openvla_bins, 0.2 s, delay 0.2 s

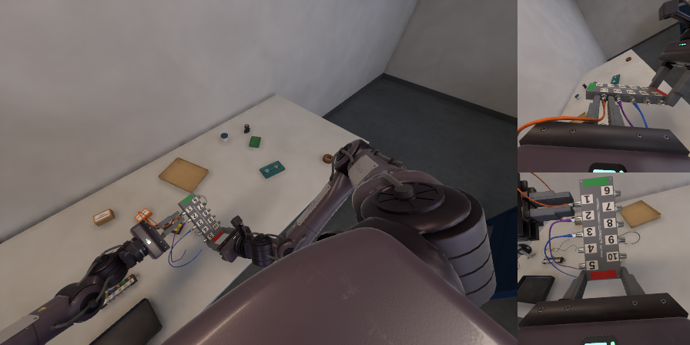R -143 225 679, -74 5 67, 57 -49 66, 60. L -262 147 633, 57 -49 66, 59 80 8, 14. Camera 847, 0 -63 -78

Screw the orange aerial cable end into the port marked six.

128 128 128 128 128 128 115 128 128 128 128 128 128 0
